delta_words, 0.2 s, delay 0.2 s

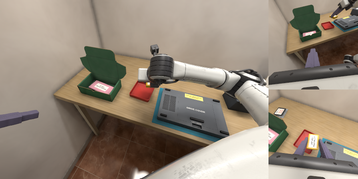R 87 359 410, 5 75 66, 100 0 -8, 49. L -354 322 189, 42 62 67, 85 0 -53, 0. Base. Head -22 46. Camera 488, 0 72 70, 100 0 0

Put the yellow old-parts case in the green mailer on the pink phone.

R left 102 down 5 ccw 9 close 6 L right 0 tipaway 0 open 1 E501499
